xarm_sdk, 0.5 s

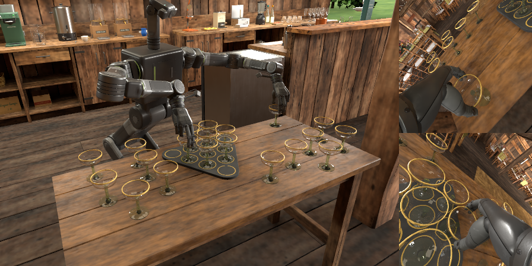R 406 -182 853, -1 -2 -100, 89 -46 0, 85, tips 14 -2 124, 24 100 125, 6 96 125, -10 43 56, -22 42 51. L 532 420 842, 0 0 -100, -79 62 0, 83, tips 15 3 124, 24 -96 125, 6 -95 125, -10 -40 66, -22 -39 60. Base. Camera 1185 -998 1423, -59 68 -43, 76 64 -2
right.set_servo_cartesian([406.4, -181.8, 853.4, -180.0, 1.2, 62.5])
right.set_gripper_position(755)
right.move_thumb(14.0, -2.2, 124.0)
right.move_index(23.7, 99.8, 125.0)
right.move_middle(6.1, 96.1, 125.5)
right.move_ring(-9.8, 42.6, 55.6)
right.move_little(-22.2, 41.9, 50.7)
left.set_servo_cartesian([531.6, 420.3, 841.8, -179.9, -0.1, -128.1])
left.set_gripper_position(739)
left.move_thumb(15.3, 2.8, 124.1)
left.move_index(24.1, -96.2, 125.3)
left.move_middle(6.2, -95.0, 125.4)
left.move_ring(-9.9, -40.2, 66.1)
left.move_little(-21.5, -38.7, 59.7)
base.move(0.0, 0.0, 0.0)

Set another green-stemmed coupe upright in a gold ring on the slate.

right.set_servo_cartesian([406.7, -182.2, 868.2, -179.9, 1.2, 62.6])
right.set_gripper_position(850)
right.move_thumb(15.0, -12.8, 122.8)
right.move_index(23.7, 106.3, 124.0)
right.move_middle(6.1, 105.8, 125.5)
right.move_ring(-9.7, 40.4, 60.9)
right.move_little(-21.1, 39.6, 54.9)
left.set_servo_cartesian([531.5, 419.9, 845.9, -179.9, -0.1, -128.1])
left.set_gripper_position(558)
left.move_thumb(17.1, -46.1, 117.8)
left.move_index(21.9, -68.1, 124.4)
left.move_middle(6.3, -72.7, 122.3)
left.move_ring(-9.9, -40.3, 60.9)
left.move_little(-19.9, -39.2, 55.0)
